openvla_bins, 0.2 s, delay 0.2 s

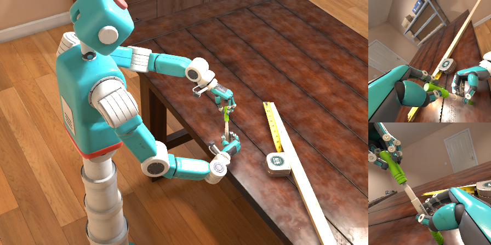R 146 41 1588, -16 -58 80, 96 -27 -1, 8, tips 10 17 83, 13 36 82, 3 34 83, -8 33 81, -18 31 73. L 134 -35 1533, 16 87 47, -93 -2 37, 7, tips 9 -21 82, 16 -37 84, 5 -40 83, -6 -27 40, -14 -26 37. Camera 1199, 2 -71 -70

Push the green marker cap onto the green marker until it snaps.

128 128 127 128 128 128 0 128 128 128 128 128 128 128 128 128 128 128 128 128 128 128 128 128 128 128 128 128 0 128 128 128 128 128 128 128 128 128 128 128 128 128 128 128
